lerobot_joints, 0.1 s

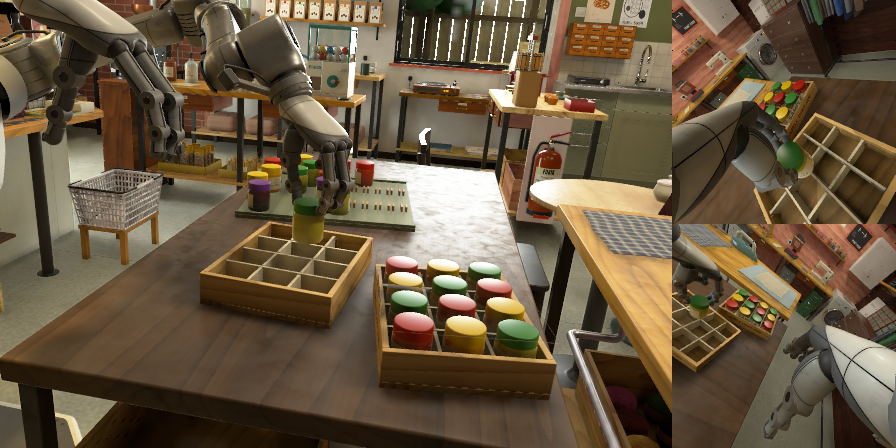R joints 76 73 -35 97 -104 94 -142, 616 -293 253, 0 0 -100, 100 0 0, 104, tips 9 -10 133, 25 112 135, 6 113 135, -11 113 131. L joints 107 37 -96 87 83 -49 54, 758 -28 132, -1 0 -100, -90 44 1, 37, tips 14 -22 134, 25 -76 135, 7 -74 135, -11 -47 60. Torso joints 579. Base. Camera 938 -800 365, -17 93 -32, 98 20 6
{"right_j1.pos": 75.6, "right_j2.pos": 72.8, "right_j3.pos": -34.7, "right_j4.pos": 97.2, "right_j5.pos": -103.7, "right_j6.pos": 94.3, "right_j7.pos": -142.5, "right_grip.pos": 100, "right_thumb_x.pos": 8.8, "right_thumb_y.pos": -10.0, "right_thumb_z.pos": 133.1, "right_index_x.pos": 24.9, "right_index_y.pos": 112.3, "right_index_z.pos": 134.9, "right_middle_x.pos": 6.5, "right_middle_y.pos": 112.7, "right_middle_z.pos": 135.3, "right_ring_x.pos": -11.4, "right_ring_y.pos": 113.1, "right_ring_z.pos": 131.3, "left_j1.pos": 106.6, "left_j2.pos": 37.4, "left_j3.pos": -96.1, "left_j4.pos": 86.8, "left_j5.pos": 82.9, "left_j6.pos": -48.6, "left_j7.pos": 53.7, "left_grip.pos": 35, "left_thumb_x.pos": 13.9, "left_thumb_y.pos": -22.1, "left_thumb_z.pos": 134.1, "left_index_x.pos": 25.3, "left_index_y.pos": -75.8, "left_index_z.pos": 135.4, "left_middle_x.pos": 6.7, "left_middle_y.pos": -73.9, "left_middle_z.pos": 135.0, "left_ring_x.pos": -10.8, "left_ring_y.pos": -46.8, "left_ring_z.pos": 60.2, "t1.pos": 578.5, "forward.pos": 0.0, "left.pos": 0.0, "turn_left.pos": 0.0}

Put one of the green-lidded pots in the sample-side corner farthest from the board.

{"right_j1.pos": 75.6, "right_j2.pos": 72.8, "right_j3.pos": -34.7, "right_j4.pos": 97.3, "right_j5.pos": -103.7, "right_j6.pos": 94.3, "right_j7.pos": -142.4, "right_grip.pos": 100, "right_thumb_x.pos": 8.8, "right_thumb_y.pos": -9.9, "right_thumb_z.pos": 133.1, "right_index_x.pos": 24.9, "right_index_y.pos": 112.2, "right_index_z.pos": 134.9, "right_middle_x.pos": 6.5, "right_middle_y.pos": 112.7, "right_middle_z.pos": 135.4, "right_ring_x.pos": -11.4, "right_ring_y.pos": 113.0, "right_ring_z.pos": 131.4, "left_j1.pos": 108.1, "left_j2.pos": 29.3, "left_j3.pos": -96.9, "left_j4.pos": 79.4, "left_j5.pos": 80.5, "left_j6.pos": -53.5, "left_j7.pos": 64.5, "left_grip.pos": 21, "left_thumb_x.pos": 12.9, "left_thumb_y.pos": -38.1, "left_thumb_z.pos": 130.0, "left_index_x.pos": 24.7, "left_index_y.pos": -67.3, "left_index_z.pos": 133.5, "left_middle_x.pos": 6.2, "left_middle_y.pos": -67.7, "left_middle_z.pos": 132.9, "left_ring_x.pos": -10.8, "left_ring_y.pos": -46.2, "left_ring_z.pos": 60.3, "t1.pos": 578.6, "forward.pos": 0.0, "left.pos": 0.0, "turn_left.pos": 0.0}
